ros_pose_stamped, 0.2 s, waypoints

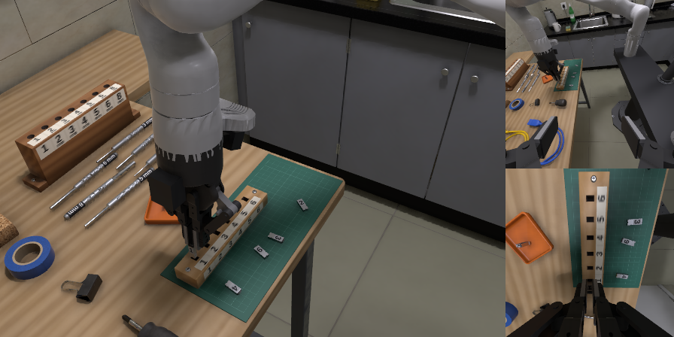R 591 22 70, 2 10 -99, -100 8 -2, 7. L 403 322 254, 4 -79 -61, -99 5 -13, 85. Camera 323 322 532, 37 -64 -67, -88 -47 -5
right_pose: {position: {x: 0.5906, y: 0.0224, z: 0.0701}, orientation: {x: -0.679, y: 0.732, z: 0.029, w: 0.044}}
right_gripper: {position: 0.0072}
left_pose: {position: {x: 0.4034, y: 0.3218, z: 0.2544}, orientation: {x: 0.597, y: -0.669, z: 0.345, w: 0.277}}
left_gripper: {position: 0.0854}

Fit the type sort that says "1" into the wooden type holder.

right_pose: {position: {x: 0.5907, y: 0.0230, z: 0.0682}, orientation: {x: -0.680, y: 0.732, z: 0.014, w: 0.027}}
right_gripper: {position: 0.0049}
left_pose: {position: {x: 0.4033, y: 0.3220, z: 0.2543}, orientation: {x: 0.597, y: -0.669, z: 0.345, w: 0.278}}
